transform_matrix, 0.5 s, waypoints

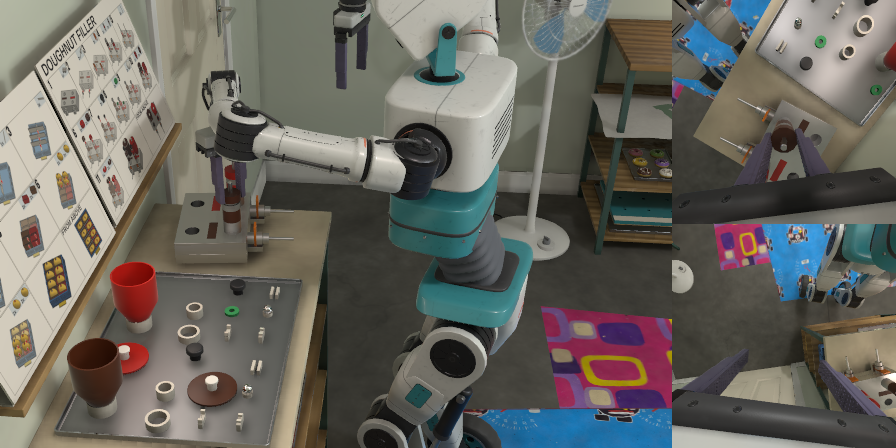R 381 -335 297, 0 0 -100, 0 100 0, 128. L 502 100 155, 0 0 -100, 51 86 0, 42. Base. Camera -351 1618 1128, 31 -79 -52, -93 -37 1
right matrix: -1.000 0.000 0.000 0.381 0.000 1.000 0.000 -0.335 0.000 0.000 -1.000 0.297; gripper: 0.128
left matrix: -0.861 0.509 0.000 0.502 0.509 0.861 0.001 0.100 0.001 0.000 -1.000 0.155; gripper: 0.042
base: 0.000 0.000 0.000

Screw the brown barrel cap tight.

right matrix: -1.000 0.000 0.000 0.382 0.000 1.000 0.000 -0.336 0.000 0.000 -1.000 0.297
left matrix: 0.011 1.000 0.000 0.502 1.000 -0.011 0.002 0.099 0.002 0.000 -1.000 0.155; gripper: 0.032
